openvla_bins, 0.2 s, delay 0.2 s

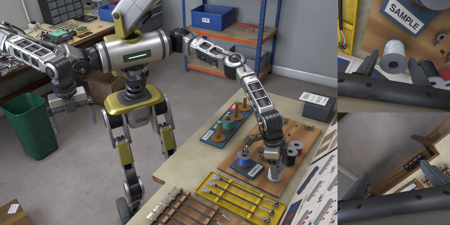R -307 40 1003, 7 82 56, 92 -28 29, 110. L 387 204 1097, 24 84 48, 41 -54 74, 64. Base. Camera 868, -7 -82 -56

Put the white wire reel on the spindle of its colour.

128 128 128 128 128 128 255 128 128 128 128 128 128 56 128 128 128
